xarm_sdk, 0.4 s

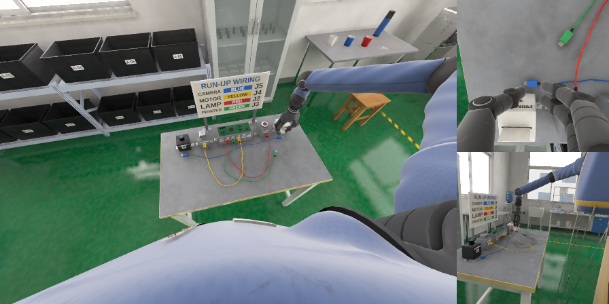R 754 -437 88, 0 0 -100, -9 100 0, 26, tips 0 -25 177, 15 23 178, -15 23 178. Camera 128 -15 880, 53 -4 -85, -9 -100 0
arm.set_servo_cartesian([753.9, -436.8, 87.7, 179.9, 0.0, -175.0])
arm.set_gripper_position(143)
arm.move_thumb(0.0, -24.8, 176.9)
arm.move_index(15.2, 23.5, 178.1)
arm.move_middle(-15.2, 23.4, 178.2)

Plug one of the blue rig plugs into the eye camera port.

arm.set_servo_cartesian([761.4, -438.7, 72.4, 179.8, -0.4, -175.1])
arm.set_gripper_position(146)
arm.move_thumb(0.0, -24.7, 176.9)
arm.move_index(15.2, 24.1, 178.0)
arm.move_middle(-15.2, 24.0, 178.2)
